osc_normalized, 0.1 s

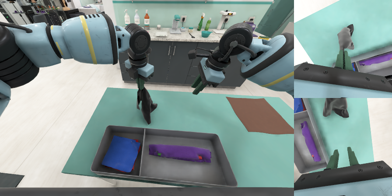R 526 -211 1048, 13 17 -98, 99 -11 11, 28. L 561 29 1033, 9 -2 -100, -63 -78 -4, 2. Base. Head 0 46. Camera 179 0 1347, 70 0 -72, 0 -100 0

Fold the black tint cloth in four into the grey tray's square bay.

[0.002, 0.016, -0.024, 0.000, 0.006, -0.003, 0.48, 0.001, 0.053, -0.051, -0.002, 0.002, -0.017, 0.94, 0.000, 0.000, 0.000, 0.000, 0.000]
